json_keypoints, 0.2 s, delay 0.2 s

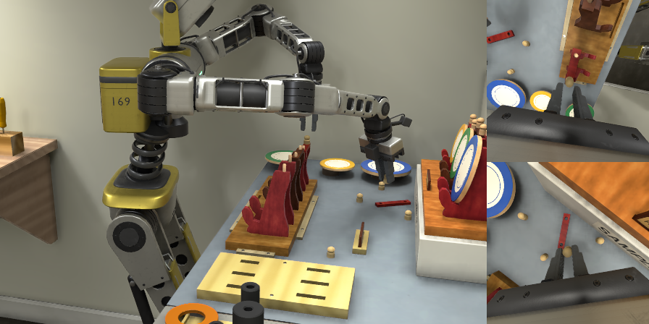R 604 38 95, 25 19 -95, 62 -78 0, 17. L 400 170 196, 0 0 -100, -98 21 0, 20. Base. Camera 296 -1525 640, -5 95 -31, 100 5 0
{"right": {"points": [574.8, 14.6, 208.8, 593.0, 52.0, 94.7, 615.7, 23.4, 94.8]}, "left": {"points": [400.0, 170.2, 315.8, 380.7, 173.9, 195.7, 419.8, 165.6, 195.9]}, "base": [0.0, 0.0, 0.000]}

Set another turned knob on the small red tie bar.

{"right": {"points": [511.6, 46.6, 271.0, 534.3, 77.5, 156.8, 546.8, 61.7, 156.8]}, "left": {"points": [453.5, 211.5, 299.1, 434.1, 215.4, 179.1, 473.2, 207.1, 179.2]}, "base": [-0.2, 0.0, 0.000]}
